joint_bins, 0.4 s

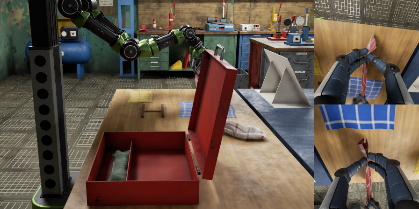R joints -15 46 64 -10 -71 -166, 765 -58 152, 0 0 -100, -100 -1 0, 0, tips 0 -7 147, 12 9 147, -12 9 147. L joints -8 43 70 -6 -73 -172, 764 141 152, 0 0 -100, 100 1 0, 0, tips 0 8 145, 12 -5 147, -12 -5 147. Torso joints 636. Base. Camera 517 -2132 545, 0 96 -27, 100 0 0

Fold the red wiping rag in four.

125 107 152 123 132 130 0 128 128 128 128 128 128 128 128 128 126 107 152 125 135 130 0 128 128 128 128 128 128 128 128 128 128 128 128 128
